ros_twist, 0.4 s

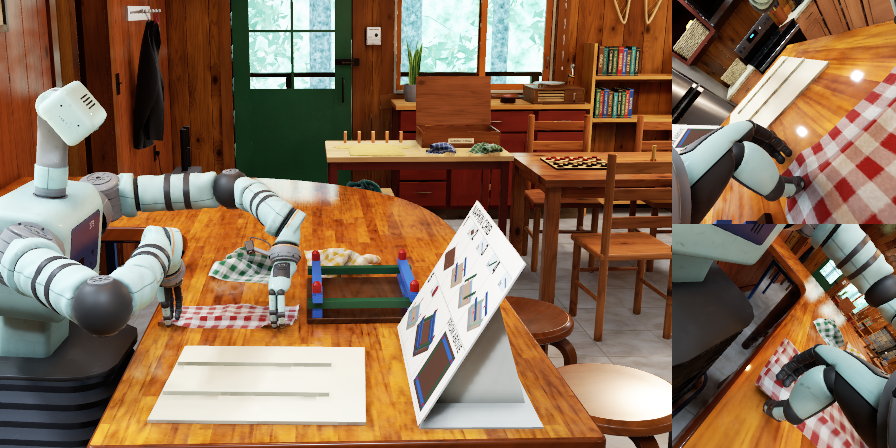R 314 -74 1019, 0 0 -100, 2 100 0, 28, tips 13 19 104, 18 60 105, 4 60 105. L 531 -75 1018, 0 0 -100, -3 100 0, 28, tips 13 -19 104, 18 -59 105, 3 -60 105. Base. Camera 695 -1695 1626, -3 97 -24, 100 3 0

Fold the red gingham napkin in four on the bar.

right_twist: {linear: {x: 0.002, y: -0.008, z: 0.028}, angular: {x: 0.01, y: -0.02, z: -0.02}}
right_gripper: {position: 0.028}
right_thumb: {thumb_x: 0.000, thumb_y: 0.000, thumb_z: 0.000}
right_index: {index_x: 0.000, index_y: 0.000, index_z: 0.000}
right_middle: {middle_x: 0.000, middle_y: 0.000, middle_z: 0.000}
left_twist: {linear: {x: -0.001, y: -0.007, z: 0.027}, angular: {x: 0.00, y: 0.00, z: 0.00}}
left_gripper: {position: 0.029}
left_thumb: {thumb_x: 0.000, thumb_y: 0.000, thumb_z: 0.000}
left_index: {index_x: 0.000, index_y: 0.000, index_z: 0.000}
left_middle: {middle_x: 0.000, middle_y: 0.000, middle_z: 0.000}
cmd_vel: {linear: {x: 0.000, y: 0.000}, angular: {z: 0.000}}
